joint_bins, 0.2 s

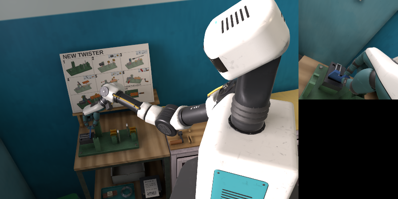R joints 42 18 61 46 -67 -35, 653 -295 121, 12 20 -97, 89 41 20, 0, tips 15 40 124, 16 55 125, 6 45 63, -10 43 56, -22 42 51. Torso joints 461. Base. Camera 10 405 911, 34 -73 -59, -93 -37 -7

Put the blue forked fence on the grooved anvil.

134 130 117 136 126 124 0 128 128 128 128 128 128 128 128 128 128 128 128 128 128 128 128 128 128 128
